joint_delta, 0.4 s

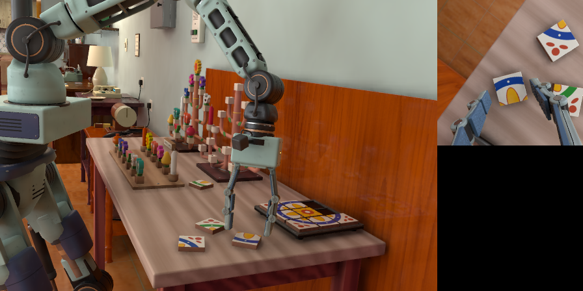R joints -8 57 -28 88 20 40 76, 563 -152 44, -4 -17 -98, -98 17 1, 70. Torso joints 391. Camera 569 -1005 379, -9 98 -20, 99 10 6

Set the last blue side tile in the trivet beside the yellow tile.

R503517506495505487500500
